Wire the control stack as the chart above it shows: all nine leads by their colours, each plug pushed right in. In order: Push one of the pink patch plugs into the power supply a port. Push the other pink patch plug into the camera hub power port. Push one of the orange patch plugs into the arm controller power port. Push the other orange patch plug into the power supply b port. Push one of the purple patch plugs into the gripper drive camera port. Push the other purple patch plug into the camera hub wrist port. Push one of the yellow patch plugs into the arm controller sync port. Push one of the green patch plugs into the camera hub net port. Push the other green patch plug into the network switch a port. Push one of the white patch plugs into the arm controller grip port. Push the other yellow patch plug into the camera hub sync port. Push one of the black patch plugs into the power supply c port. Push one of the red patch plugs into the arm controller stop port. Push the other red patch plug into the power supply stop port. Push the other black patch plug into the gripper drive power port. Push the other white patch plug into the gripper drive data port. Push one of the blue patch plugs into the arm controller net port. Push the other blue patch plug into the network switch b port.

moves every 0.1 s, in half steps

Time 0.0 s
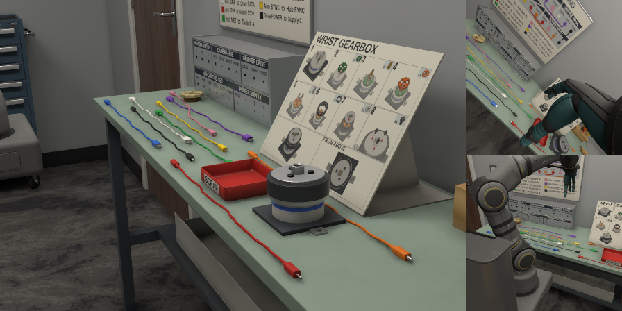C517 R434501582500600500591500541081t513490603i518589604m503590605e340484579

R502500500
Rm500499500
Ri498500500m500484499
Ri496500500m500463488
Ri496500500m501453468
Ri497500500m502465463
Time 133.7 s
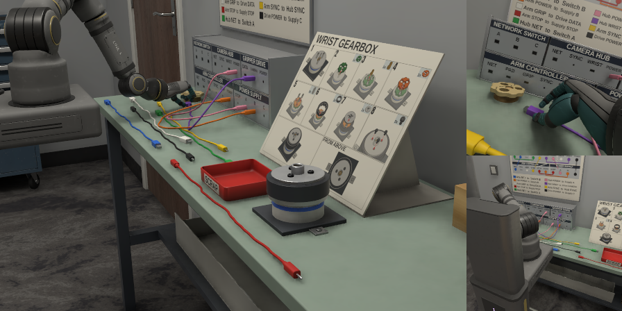C517 R462602718525574563589457514006t512526605i513553605m506537563e396512665

R504502499495510532500
R506504499494504534500
R506504501494502534500
R508504500494500536500
R506504501496500536500t499497500
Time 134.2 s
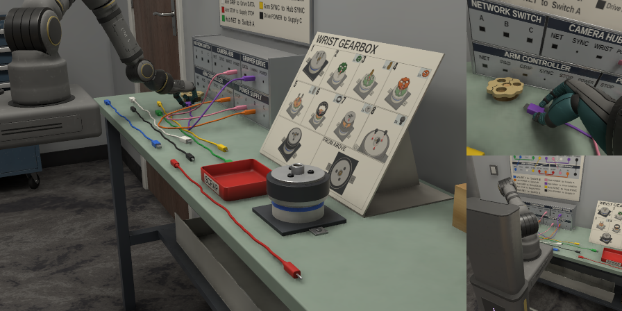C517 R463603718506581559598483512006t513527605i513554605m506537563e402505661

R506506499496500534500
R504504499497500523500
Rt499497500i500498500
Rt499497500
hold
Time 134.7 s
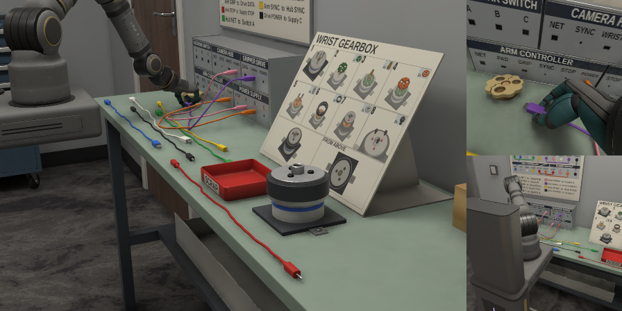C517 R463604718496582558599497512007t513525604i513553606m506537563e409502657

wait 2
Rt499497501i500498500
Rt500503501i500499500
R501502498
Rt499501499i500497499
Rt500510496i502486495m500500498
Rt501520492i504477491m500500497
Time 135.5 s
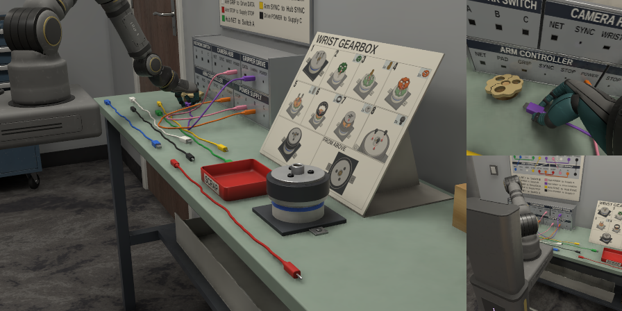C517 R463604717496582558599497513006t514526604i513551605m506537562e409502657

Rt502526489i505474488
R502494500i505476489m500500497
R502484500t502526489m500500497
R502468500t501522491i504480491
R502456500t500514495i502487495m500500497
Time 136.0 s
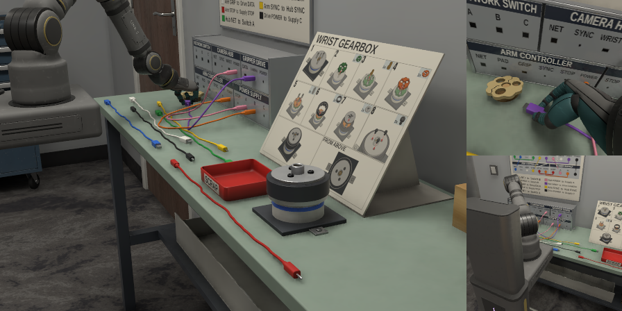C517 R463601718496582558599496512004t513526604i513550605m506537558e408500656

R501460498t500511496i502489496
Rm500500497
hold
R502498500t501512497m500500498
hold
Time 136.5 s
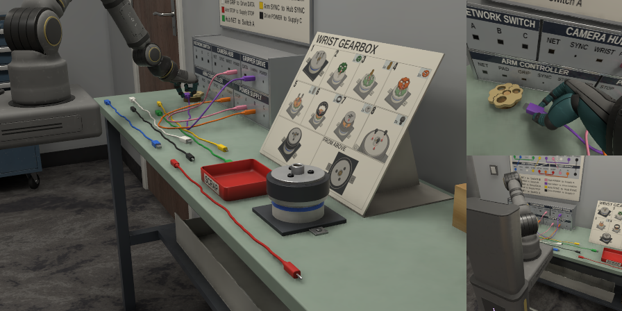C517 R463597717496582558599496512005t513526604i513550605m506537554e407496654

hold
Rm500501499
hold
hold
R502488491498508500500
R504470481498524500500e440488508
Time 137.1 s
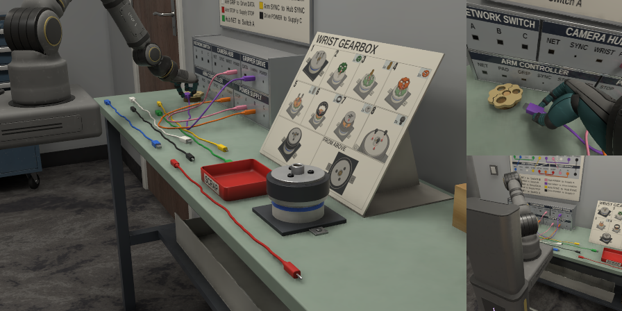C517 R463596717496582557599496511006t513526604i513550605m506538553e406496654

R504452472498536500500e408486510
R503446468498542500500t501514496i502488496e386494513
R504448466496544501500t502517494i503485494e371516519
R504450464496546501500t502519493i503483493
R504450466498544500500t502521492i503480491
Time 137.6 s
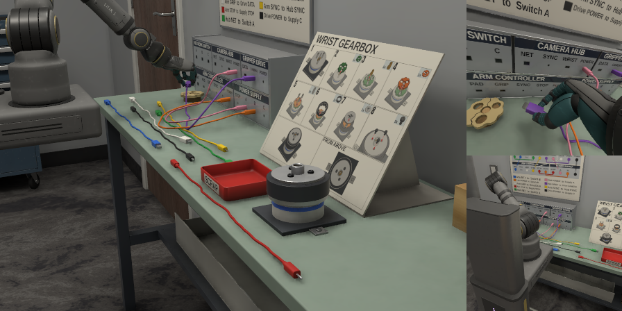C517 R465586710513584553598498480005t513526604i515550605m506538553e382497658

R503444468500542500500t503523490i503478489
R502448465500542500500t503525489i504475488
R502454458500544500500i505476488e419604505
R508464455498546500500t503525489e452586505
R513472458498546500500e477570508
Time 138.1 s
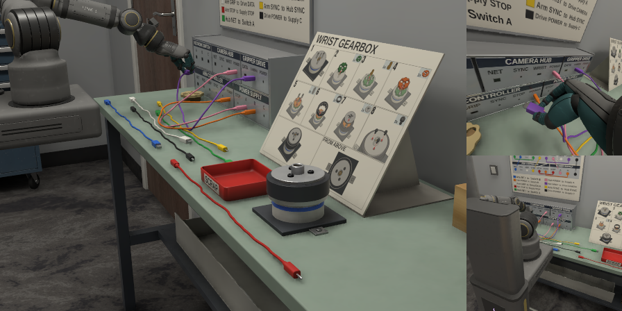C517 R465575701529584546586499449005t513527604i513550605m506538553e358519661

R520480464498544500500e499558513
R526488473498544500500
R535496481498544500500t502518494i503483493
R540502486499544502500t502515495i503485494
R543504490499542502500t502518494i503483493
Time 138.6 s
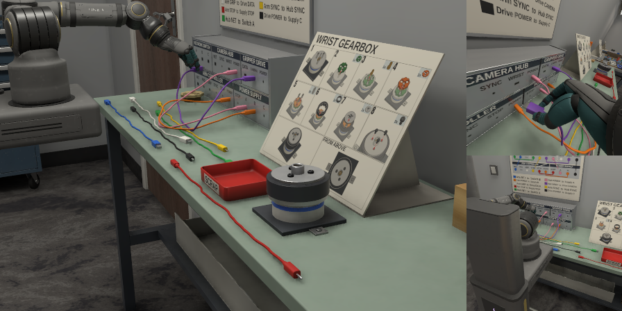C517 R472573695543584532562498422005t513526604i513550605m506538553e363530665

R546504493499542502500t503521492i504480492
R547506497500538502500t503523490i504478490
R546506501500530502500t503526489i505476488
R540502505500518500500
R532500507500508500500i505475488
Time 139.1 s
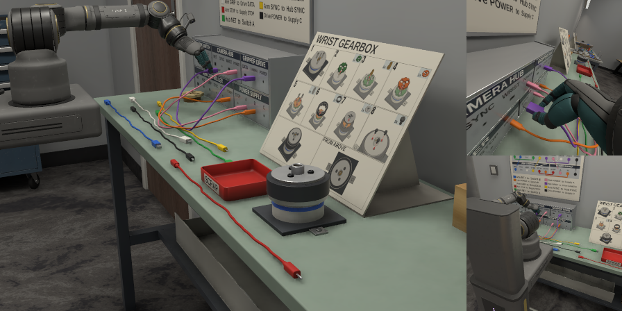C517 R482574694549585519539499408005t514527604i513550605m506538553e379534669

R524500507
R517500504t501518493i503483493
R511498504t501511496i502489496
hold
hold
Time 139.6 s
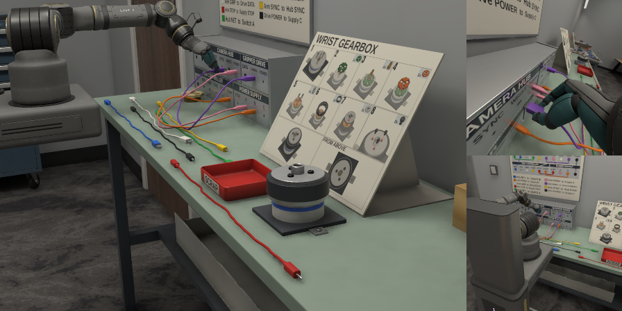C517 R486574696549585519538499408006t513526604i513550605m506538553e383534670

hold
hold
hold
hold
R508500500498500507500
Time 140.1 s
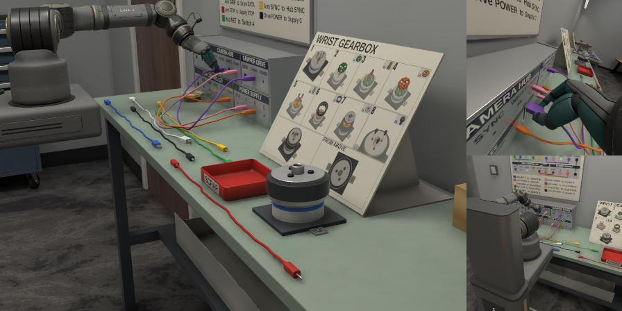C517 R486574696549585519538499408006t513526604i513551605m506538553e383534670

R515500503495500512500
R517500504
R515500505
R514498505500500502500
R514498505
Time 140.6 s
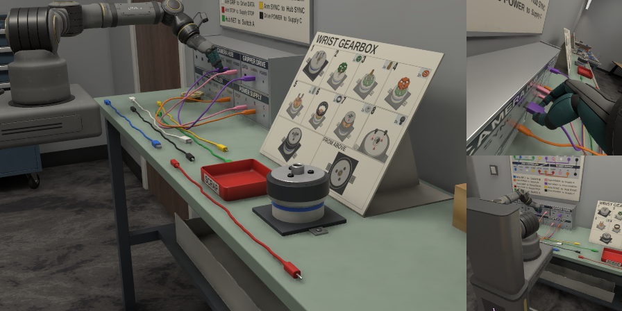C517 R489574697544588517538499408005t513526604i513551605m506538553e389533670

R511500504t501513496i502487495
Rt503515495i503484494
Rt504518494i504482493
Rt504520492i504479491
Rt504522491i502476489
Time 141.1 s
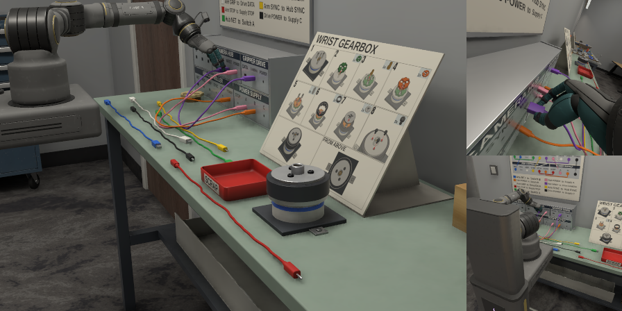C517 R489574697544588517538499408004t512528603i515551605m506538553e391533670

Rt505523490i501474487
Rt506524490
hold
R502500500500502500500t506526488i505472486
R501500504500508500500t507528487i506471485
R501500506500516500500t507529486i506471484
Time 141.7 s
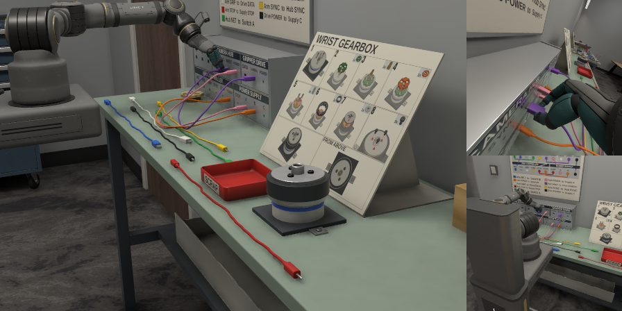C517 R489574697544588516537499407004t512528604i513550605m506538553e391533670

R506500507500514500500
R510502508
R514502509
R518502508
R521502509
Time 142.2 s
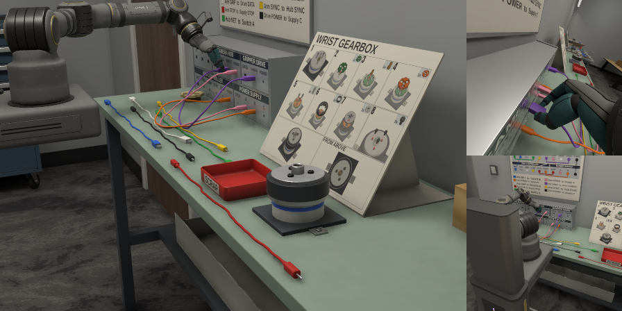C517 R490574699545588513530498405004t511528603i513551605m506538553e396534669

R523502511
hold
Rt506527487i506469483
hold
hold
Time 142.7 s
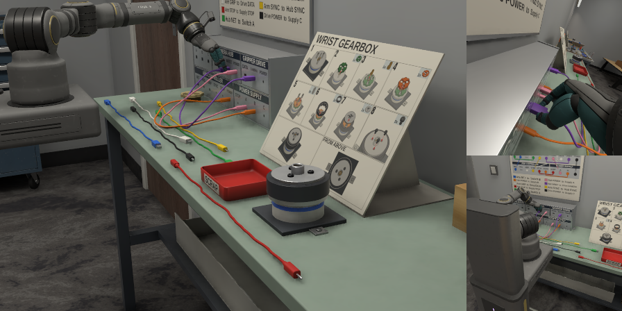C517 R491574699545588513530498405003t508530603i513552605m506538553e399534669

hold
R501504498
R494502491
R494502491
hold
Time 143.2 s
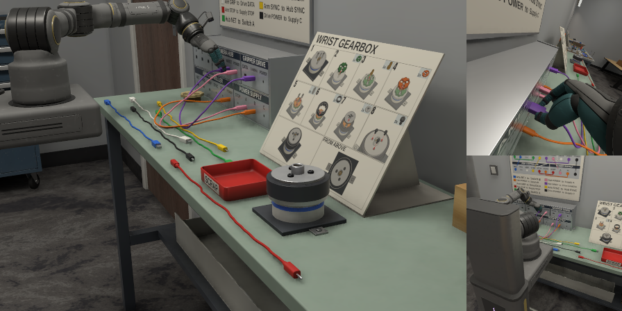C517 R490574699545588513531499405003t510529603i514551605m506538553e396533669

Rt505525489i505472486
Rt505527487i505470484
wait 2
R501500498t502515495i502484494
Rt501500500i499500500
R501500498t500499500i500501500
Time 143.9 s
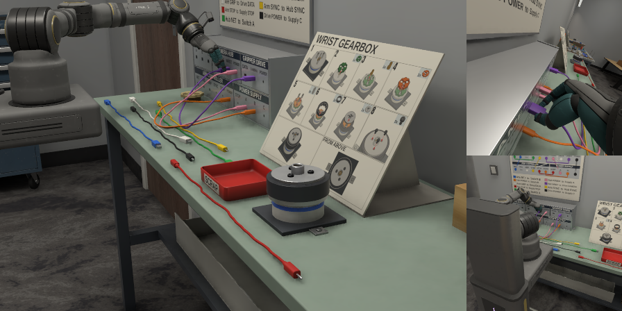C517 R491574698545588513531499405006t510527604i513552606m506538553e396533669

R501500498t500499500i500502500
R501498498t500499500i500502500
R499494496t500498500i500502500
R488476493t502495500i500504500m500499504e482496502
R473458490t503494500m500500505
R453446483500496500500t503496501m500500505
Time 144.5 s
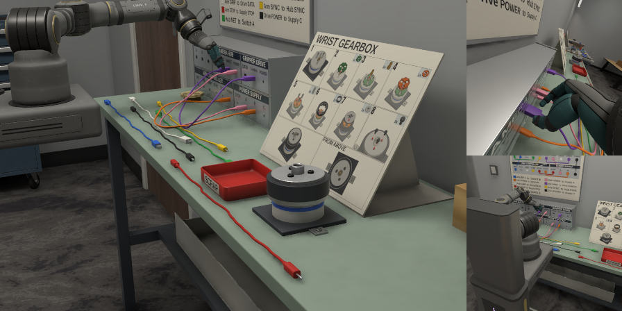C517 R488570697545588513531498405013t511521604i513557606m506537556e393533670

R441446475500492500500t502499501m499500505
R444462474500480498500
R460478479500468498500t500501500m500499503
R476492485501458498500m500500502
R483496488501456498500e434482481
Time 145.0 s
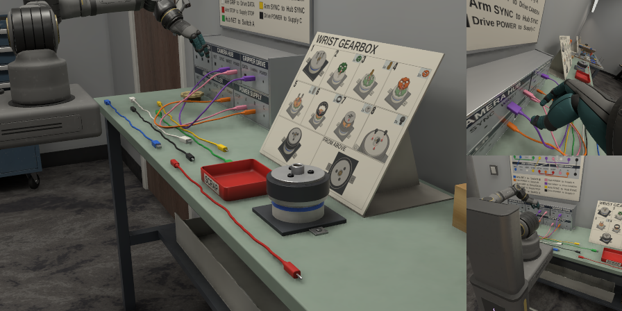C517 R478563693543588522548499412014t513520605i513558606m505536561e374526668

R485500489501456496500
R487502491501456496500
R490502492501456496500
R492502492501456498500
R492504494501456498500
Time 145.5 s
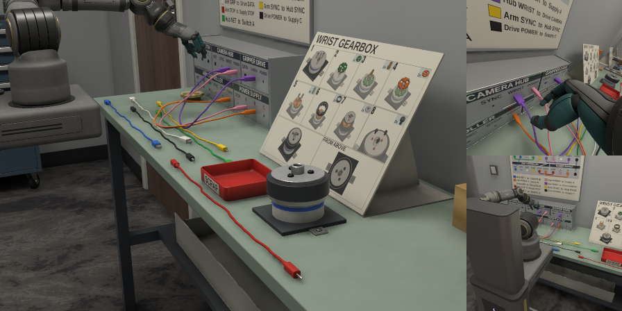C517 R474563692535586537576498435014t513521605i513558606m505537562e363518663

R494504493503456497500
R494504493503456497500
R494504493504456499500
R494506491502456500500
R496510491502456500500
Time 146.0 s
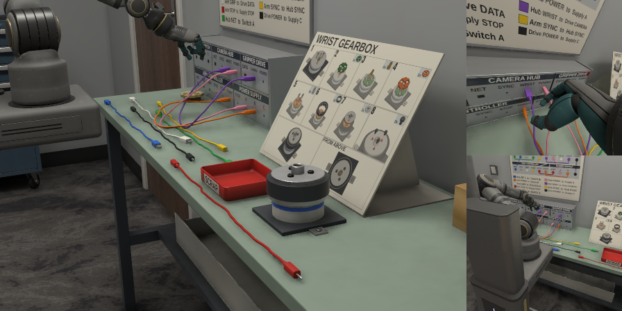C517 R472565691520585549594498465014t513521605i513558606m505537562e370493652

R499508494502458500500
R504498499504458499500
R507490504505458497500e614452403
R507490504506458499500e587476426
R500496502506458501500
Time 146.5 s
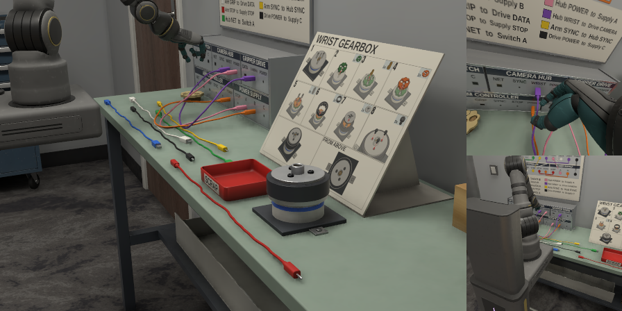C517 R472566691504584555600496498014t513521605i513558606m505537562e399475629

R493502496504458501500
R486502491504460501500
R482504492502466501500
R486506493501476504500
R493506496
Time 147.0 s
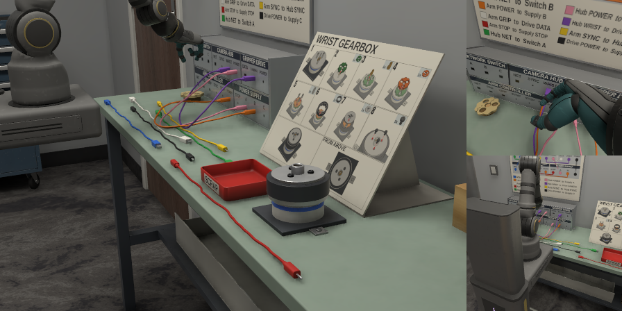C517 R468565690489582556597496526014t513521605i513558606m505537562e409474618

hold
hold
hold
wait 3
R504502499
hold
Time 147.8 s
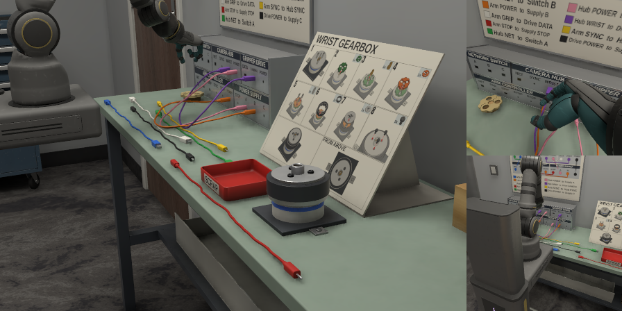C517 R468566690487582555596497527014t513521605i513558606m505537562e410474617

hold
hold
hold
B499504500
B498515500
B496530500
